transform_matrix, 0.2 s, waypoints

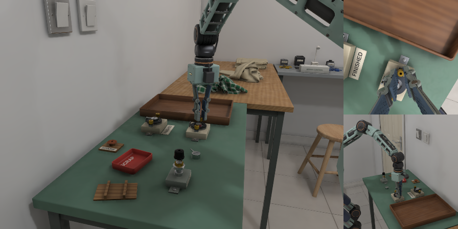R 504 -357 59, 1 1 -100, -68 -73 -1, 15. Camera 208 522 388, 40 -85 -34, -90 -43 1
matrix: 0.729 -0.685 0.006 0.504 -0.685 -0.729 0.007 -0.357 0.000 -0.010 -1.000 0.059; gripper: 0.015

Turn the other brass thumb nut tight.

matrix: 0.724 -0.689 0.006 0.504 -0.689 -0.724 0.008 -0.357 -0.001 -0.010 -1.000 0.059; gripper: 0.009
